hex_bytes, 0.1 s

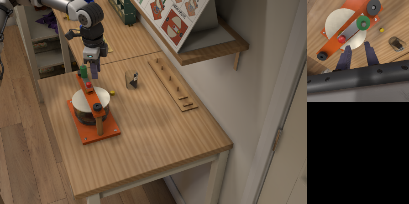R -187 835 1078, 0 100 0, 9 0 100, 32. Base. Camera 1028, 1 67 74, 100 -2 0

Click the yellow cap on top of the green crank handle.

7B98BE8E27F67FD76FB62800800800
